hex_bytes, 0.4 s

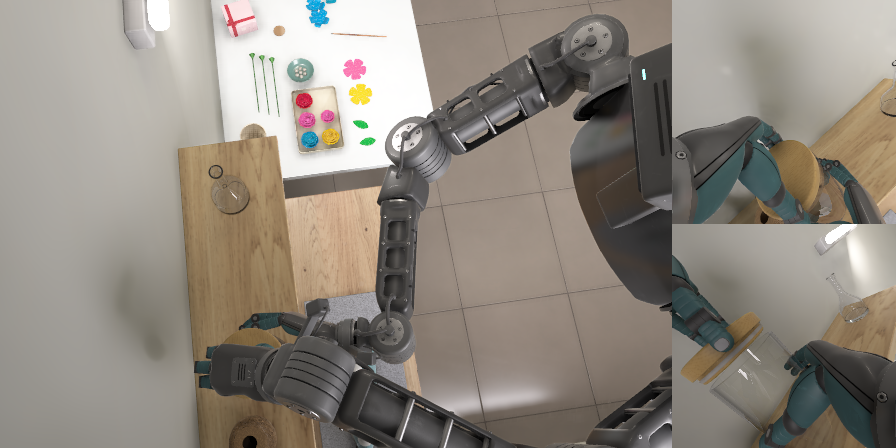R -127 920 4, -76 25 -60, -62 0 78, 94, tips 15 -7 124, 21 103 124, 4 101 126, -13 102 122. L -127 811 6, 1 100 1, 100 -1 -4, 94, tips 16 10 124, 21 -99 125, 4 -100 125, -13 -95 122. Base. Camera 1536, 0 97 25, 100 0 0

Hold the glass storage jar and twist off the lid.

7FA7FD8028008008002CF8008008008008008008008008008008008007FF8027418008008002D77F47FA7F5800800800800800800800800800800800800
